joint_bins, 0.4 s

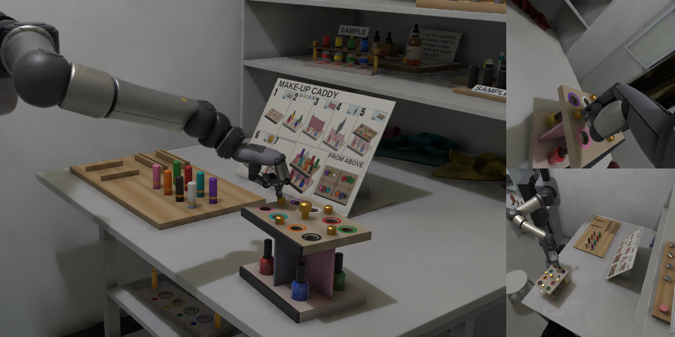R joints 90 135 70 113 -158 -47 88, 198 -635 923, 14 -28 -95, 25 -92 31, 0, tips 18 37 68, 15 39 104, 5 36 62, -9 33 56. Torso joints 793. Base. Camera -838 -1145 1327, 84 46 -30, 48 -88 2

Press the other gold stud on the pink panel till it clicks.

133 125 120 122 123 131 132 0 128 128 128 128 129 128 128 128 128 128 128 128 128 128 128 128
